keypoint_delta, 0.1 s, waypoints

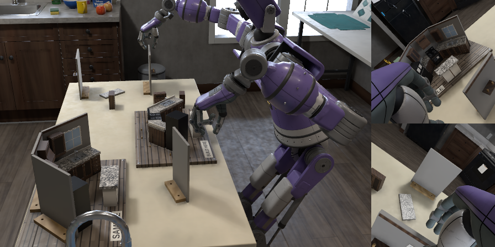R -173 608 2070, 0 100 0, -99 0 -11, 26, tips 15 26 124, 23 68 125, 6 67 126, -10 40 66. L 67 544 1063, 0 100 0, 100 0 -5, 21, tips 15 -29 124, 24 -65 125, 6 -64 125, -10 -40 66. Base. Camera 831, 0 44 90, 100 -1 0

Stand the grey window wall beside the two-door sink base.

R500510500495500499507500500t500503500i500498500m500497500r500500500 L500500500t500500500i500500500m500500500r500500500 B500500500
